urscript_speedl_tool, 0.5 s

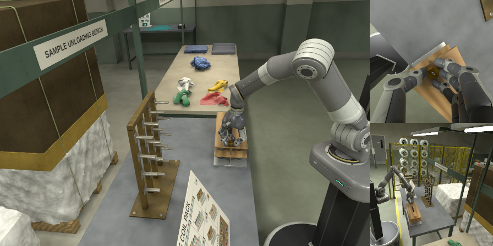R 201 747 1092, -6 100 6, -71 -9 70, 25, tips 0 -21 175, 30 15 176, 0 28 179, -30 13 175. Base. Camera 902, -3 50 87, 100 5 0

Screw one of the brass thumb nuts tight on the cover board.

speedl(in_tool([0.008, 0.005, 0.000, 0.00, -0.18, 2.09]), a=5)
rq_move(238)
set_thumb([0.000, -0.002, 0.000])
set_index([0.000, 0.000, 0.000])
set_middle([0.000, -0.002, -0.002])
set_ring([0.000, 0.000, 0.000])
set_base([0.000, 0.000, 0.000])
